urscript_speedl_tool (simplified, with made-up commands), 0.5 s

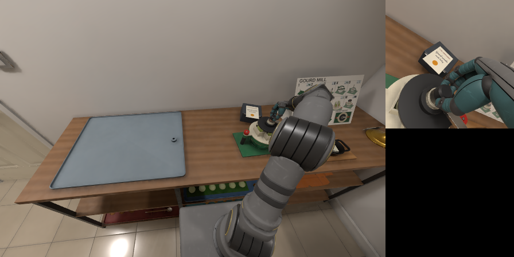R 390 458 502, -14 99 -1, 16 4 99, 15, tips 13 25 104, 20 54 105, 5 51 104. Base. Head -6 47. Camera 662, 0 73 68, 100 0 0

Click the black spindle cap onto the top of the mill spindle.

speedl(in_tool([0.000, -0.002, -0.001, -0.01, 0.02, 0.00]), a=5)
rq_move(254)
set_thumb([0.000, 0.000, 0.000])
set_index([0.000, 0.000, 0.000])
set_middle([0.000, 0.000, 0.000])
set_base([0.000, 0.000, 0.000])
set_head([0.00, 0.00])
